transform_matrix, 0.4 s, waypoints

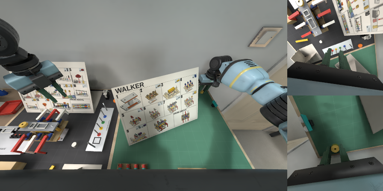R 642 -397 835, 0 0 -100, 1 100 0, 25. L 431 327 1026, 0 -1 -100, 80 -60 1, 24. Base. Head 0 49. Camera 192 0 1306, 66 0 -76, 0 -100 0
right matrix: -1.000 0.013 -0.002 0.642 0.013 1.000 -0.003 -0.397 0.002 -0.003 -1.000 0.835; gripper: 0.025
left matrix: 0.604 0.797 0.004 0.431 0.797 -0.604 -0.008 0.327 -0.004 0.008 -1.000 1.026; gripper: 0.024
base: 0.000 0.000 0.000
head: -0.002 0.856

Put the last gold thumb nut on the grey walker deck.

right matrix: -1.000 0.012 -0.004 0.636 0.012 1.000 -0.002 -0.400 0.004 -0.002 -1.000 0.895; gripper: 0.015
